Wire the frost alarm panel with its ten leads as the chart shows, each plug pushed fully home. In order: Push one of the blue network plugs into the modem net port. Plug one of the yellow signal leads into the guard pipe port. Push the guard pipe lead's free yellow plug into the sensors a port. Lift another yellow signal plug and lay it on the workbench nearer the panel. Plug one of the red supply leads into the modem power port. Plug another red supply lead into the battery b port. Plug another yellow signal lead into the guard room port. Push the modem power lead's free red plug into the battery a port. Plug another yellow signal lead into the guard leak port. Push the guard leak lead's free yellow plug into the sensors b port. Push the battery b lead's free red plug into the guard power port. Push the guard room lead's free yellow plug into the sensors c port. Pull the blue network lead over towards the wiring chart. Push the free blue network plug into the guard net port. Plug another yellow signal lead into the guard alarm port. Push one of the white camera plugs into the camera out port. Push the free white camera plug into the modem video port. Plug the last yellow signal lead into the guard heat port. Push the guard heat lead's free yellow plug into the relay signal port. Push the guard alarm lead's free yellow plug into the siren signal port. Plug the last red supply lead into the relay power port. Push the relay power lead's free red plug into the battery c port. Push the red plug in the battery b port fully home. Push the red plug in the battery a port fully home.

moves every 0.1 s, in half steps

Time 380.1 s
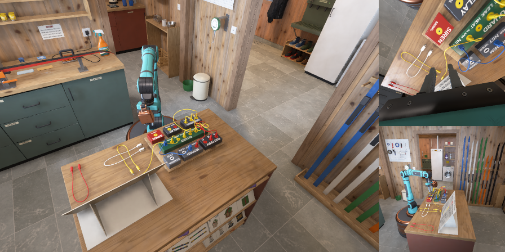C542 R450694464500598482600499494030

R408576483568580486500
R428596480565580478500
R447608483560578473500
R466618483553572468500
R478616484543564471500
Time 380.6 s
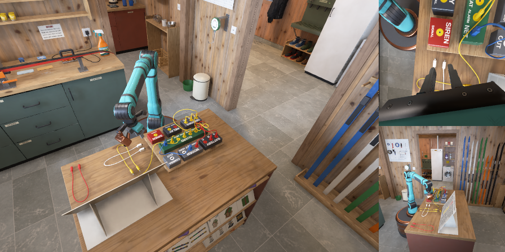C542 R435715459521595525578499438030

R487602486532552475500
R492580491521538481500
R497554496512522487500
R500532498505512493500
R500516500
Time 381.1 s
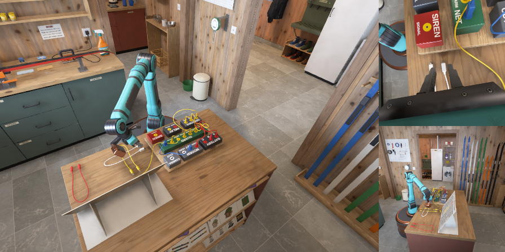C542 R434729457537588531563500422030

hold
R500502502
hold
hold
hold
R502508502500502500500
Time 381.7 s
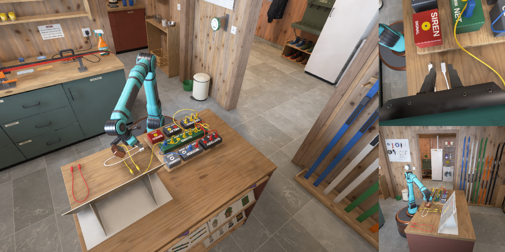C542 R434730457538588530563500422030

R502522502500506500500
R502542502500510500500
R503556504500510500500
R503556504500508500500
R503546504
